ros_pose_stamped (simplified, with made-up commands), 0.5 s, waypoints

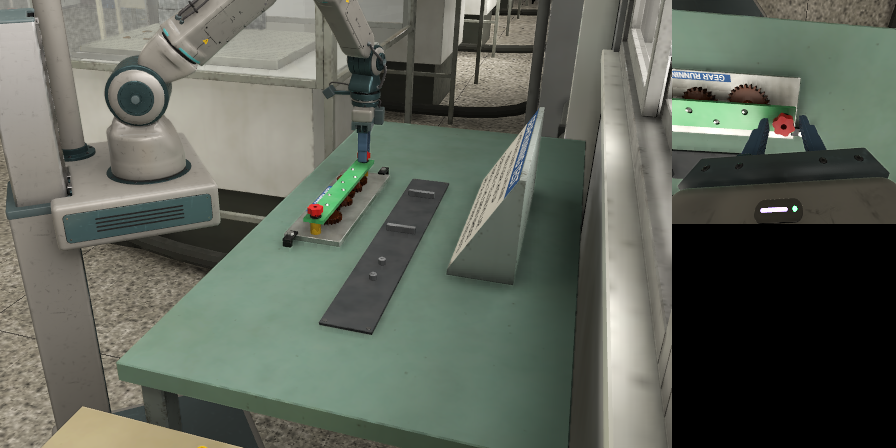R 571 88 69, -1 0 -100, 53 85 0, 43. Base. Camera -75 -1343 632, 34 84 -43, 93 -37 0
pose: {position: {x: 0.5715, y: 0.0880, z: 0.0691}, orientation: {x: -0.275, y: -0.961, z: 0.001, w: 0.004}}
gripper: {position: 0.0430}
base: {forward: 0.0000, left: 0.0000, turn_left: 0.000}

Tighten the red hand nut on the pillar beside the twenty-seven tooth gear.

pose: {position: {x: 0.5708, y: 0.0888, z: 0.0701}, orientation: {x: -0.217, y: -0.976, z: 0.001, w: 0.004}}
gripper: {position: 0.0030}
